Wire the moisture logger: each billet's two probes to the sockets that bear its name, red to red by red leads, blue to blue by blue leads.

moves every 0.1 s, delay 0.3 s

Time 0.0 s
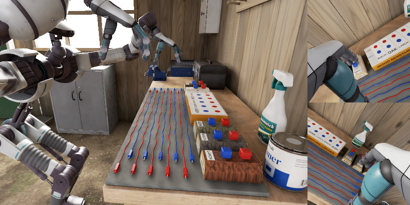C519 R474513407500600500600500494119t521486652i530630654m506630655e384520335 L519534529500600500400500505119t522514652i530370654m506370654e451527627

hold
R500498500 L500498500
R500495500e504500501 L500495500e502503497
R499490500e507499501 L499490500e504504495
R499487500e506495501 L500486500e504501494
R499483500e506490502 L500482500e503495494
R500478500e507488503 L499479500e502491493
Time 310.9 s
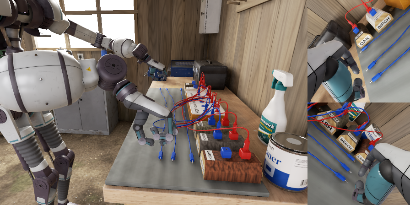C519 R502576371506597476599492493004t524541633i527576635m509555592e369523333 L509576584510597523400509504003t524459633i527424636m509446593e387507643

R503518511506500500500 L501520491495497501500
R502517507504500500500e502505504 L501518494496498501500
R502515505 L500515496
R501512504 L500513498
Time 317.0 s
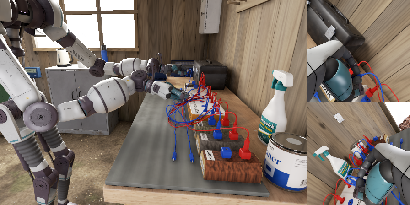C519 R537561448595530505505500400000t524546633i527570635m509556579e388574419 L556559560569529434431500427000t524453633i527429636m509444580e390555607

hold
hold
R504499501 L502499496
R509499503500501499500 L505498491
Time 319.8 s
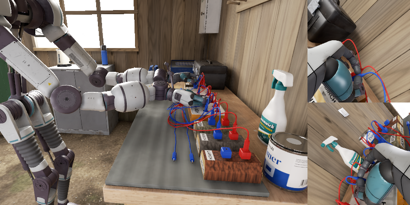C519 R563568456598517504504500400000t524547633i527570636m509556579e408562433 L569566538572517433432500427000t525453633i528430636m509444579e400566576

R498504502 L507501499
R498505503 L506502499
R497505503 L505502500
R496505504 L503502500
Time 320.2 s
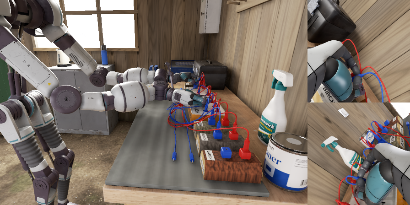C519 R563568456598517504504500400000t524547633i527571637m509556579e407562433 L570566538572518433432499427000t525454633i527430635m509444579e402566576

R496505503 L501502500
R496503502 L499502500
R495503502 L498502500
L497503501
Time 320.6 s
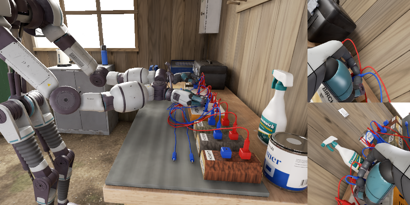C519 R562569457598517504504500400000t524547633i527571637m509556579e407563433 L570566538572517433432499427000t525454634i527430636m509444579e402566576

L496503502
R499503500 L496503502
L497504502
L497504502
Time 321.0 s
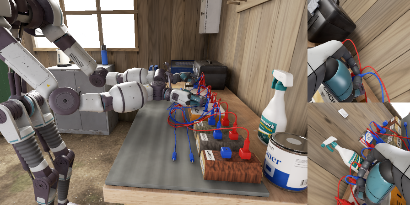C519 R561569458598517504504500400000t523547633i527571637m509556579e406563433 L569566538572517433432500427000t525453634i528430636m509444579e400566576

hold
hold
hold
hold
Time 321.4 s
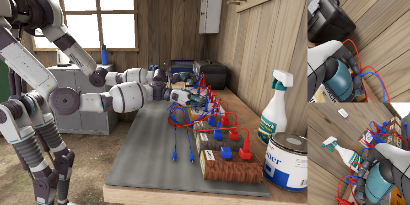C519 R561569457598517504504500400000t524547633i527571637m509556579e406563433 L568566538572517432432500427000t525453634i528429636m509444579e400567576

hold
R497502500500500504500 L498504503501500501500
R495502499500499506500 L496504504
R494502498500500507500 L496503505501500502500e497497511
R493502497500500508500t504522487i505476482 L496503506e497497511
R494501498500500507500 L497503506501500502500e497498509
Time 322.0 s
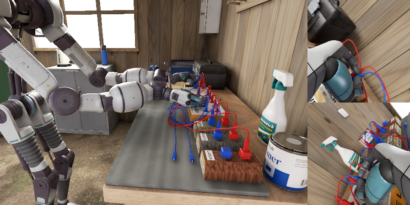C519 R560569458598521505505500400000t523547633i527571638m509556579e405564432 L568566538572518432431500427000t525453634i528429636m509444579e399567577

R494501498499500507500 L496503505e497498507
R494501498499501506500 Le497498506
R494501498500501505500 L496503504501500501500
hold
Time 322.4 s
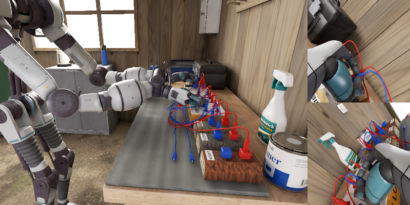C519 R559570457596529505505501400000t523547634i527571638m509556579e404565432 L567566539571519433431500427000t526453634i528429636m509444579e399566580

L497503504
R495502499499500501500
hold
hold
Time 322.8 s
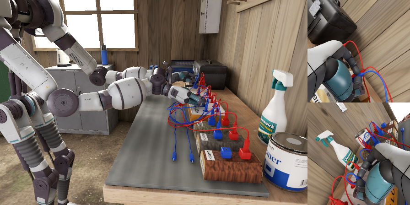C519 R558570456594533504504501400000t524546634i527571638m509556579e404565433 L567566539571520432431500427000t526453634i528429636m509444579e399565581

hold
hold
R497502499 L498504503
R498503500 L498504502
R500503500 L500504501
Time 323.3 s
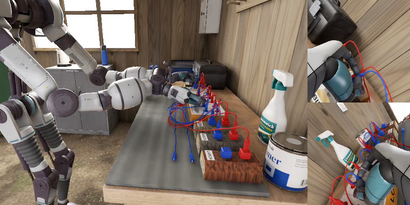C519 R558570456594533504505500400000t524546634i527571638m509556579e404565432 L567566539571520432431500428000t526453634i528429636m509444579e399565581

R501503499 L501504501
R500503498
R498503497 L500504504
R496504498 L498504504
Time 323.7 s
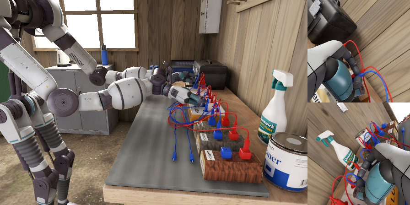C519 R558570456594533504505500400000t524546634i527571638m509556579e405564433 L567566539571520432431500427000t525453634i528429636m509444579e399565581

R496504500 L496505503
R498504502 L496505501
R499504502 L498504500
R499506501 L500505501
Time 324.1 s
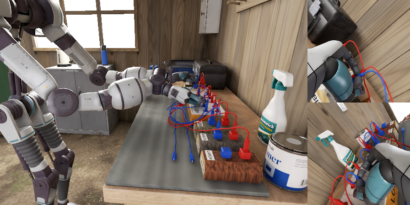C519 R558570456594533504505500400000t524546635i527571637m509556579e404564433 L567567539571520433431500427000t525454635i528430636m509444579e399565581

R499509499 L501508501
R499511498 L501511502
R499513498 L501513502501499501500
R500514499 L501515501
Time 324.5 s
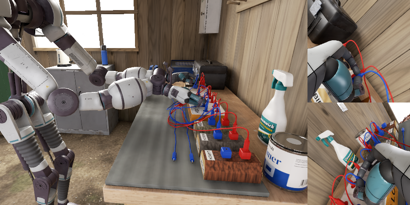C519 R558570456594533504505500400000t524546634i527571637m509556579e404564433 L567567539571520432431500428000t525453634i528429636m509444579e399565580

R500513500t503525484i505476483 L501515501t501478485i504522485
R500513500 L501515501
R500512500 L502512500
R500511499 L502508500
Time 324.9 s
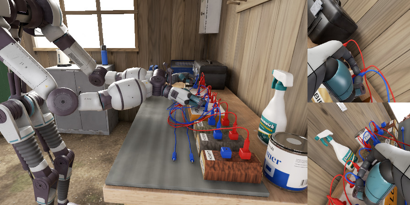C519 R558571456594533504505500400000t526546635i528570637m509556579e404564433 L567568540572520433432501427000t527453634i528429636m509444579e399566579

hold
hold
R501506500e500501496 L502505500
R501503500 L502503500
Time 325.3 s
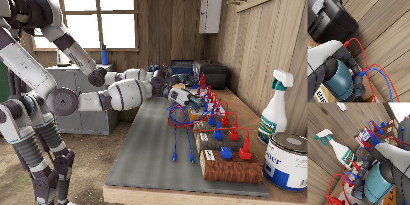C519 R558572456594533504505500400000t529546634i527571637m509556579e404564433 L567570540572520433432500427000t527454634i527429636m509444579e399566578

R501502499 L503502500
hold
hold
hold
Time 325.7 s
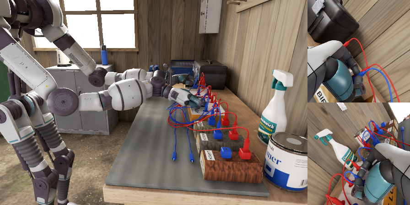C519 R559572456594534504505499400000t528546634i527571637m509556579e405564432 L567570540572520433432500427000t527454634i527430636m509444579e399567579

R500503500
hold
hold
L501503500
